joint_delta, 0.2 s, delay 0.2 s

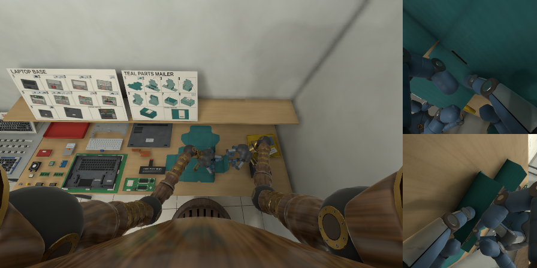R joints 10 8 11 63 35 -101 -105, 479 -201 54, -19 70 -68, 22 71 67, 16, tips 0 -1 179, 34 0 132, 0 34 132, -34 0 132. L joints -23 2 0 67 44 -60 -87, 481 -109 14, 0 -65 -76, 1 76 -65, 12, tips 0 -3 176, 34 0 132, 0 -34 132, -34 0 132. Torso joints 661. Base. Head 0 60. Camera 99 -1 1109, 50 0 -87, 0 -100 0

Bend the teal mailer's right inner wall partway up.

R492506512441592513481498t500502499i500500501m500500501r500500501 L498503498487498507499526t500526512i500500500m500500500r500500501 B500500500 E499500
